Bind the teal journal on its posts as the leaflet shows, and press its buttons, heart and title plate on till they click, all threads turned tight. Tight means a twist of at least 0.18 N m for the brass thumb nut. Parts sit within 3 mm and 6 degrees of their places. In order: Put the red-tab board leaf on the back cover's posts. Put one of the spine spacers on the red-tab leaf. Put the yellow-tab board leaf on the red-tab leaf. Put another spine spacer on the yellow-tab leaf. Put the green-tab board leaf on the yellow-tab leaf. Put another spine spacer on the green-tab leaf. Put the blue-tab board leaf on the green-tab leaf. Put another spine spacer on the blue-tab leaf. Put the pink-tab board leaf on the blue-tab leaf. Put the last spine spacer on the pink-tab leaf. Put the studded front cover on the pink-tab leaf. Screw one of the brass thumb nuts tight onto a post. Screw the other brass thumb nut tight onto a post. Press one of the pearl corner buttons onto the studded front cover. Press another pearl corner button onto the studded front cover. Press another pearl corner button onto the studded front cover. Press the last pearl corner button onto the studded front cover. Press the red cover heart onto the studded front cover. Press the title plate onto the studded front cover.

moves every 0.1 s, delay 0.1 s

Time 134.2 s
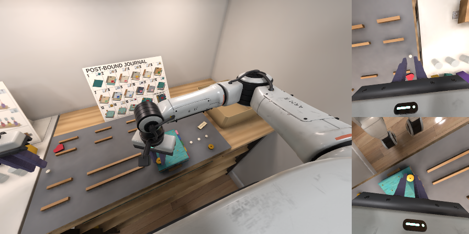C547 R484621301500600500410500543023e555550324 L369617292499600500409500459025e371546217

R500500500500558501500
R500500500500558501500
R500500500500558500500
R500500500500558500500
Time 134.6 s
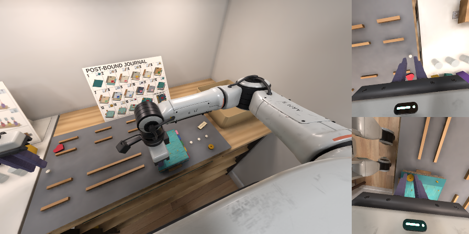C547 R484621301500600500477500597023e555554323 L369617292499600500409500459025e371546217

R500500500500558501500
R500500500500557501500
R500500500500557500500
R500500500500558500500e500507498
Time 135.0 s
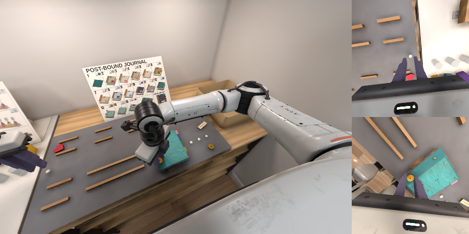C547 R484621301500600500561500579023e555558322 L369617292499600500409500459025e371546217

R500500500500558501500
R500500500499558501500
R500500500499558501500
R500500500500558500500
